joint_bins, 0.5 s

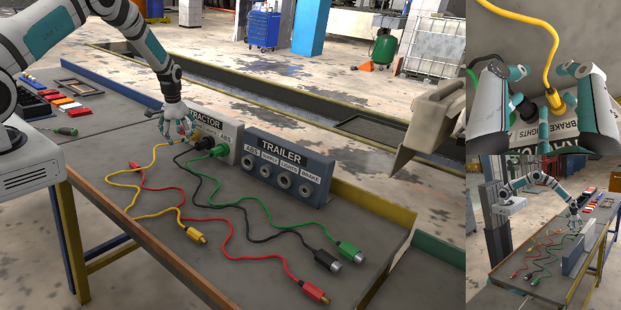R joints -17 56 78 -5 38 8, 706 183 938, 15 -1 -99, 96 23 15, 79, tips 0 -47 147, 45 -15 146, 27 38 146, -28 38 146, -45 -15 146. Torso joints 809. Base. Camera -83 -756 1493, 68 57 -46, 67 -74 7

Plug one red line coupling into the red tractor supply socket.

128 103 158 141 125 52 126 128 128 128 128 128 128 128 128 128 128 128 128 128 128 128 128 128 128 128
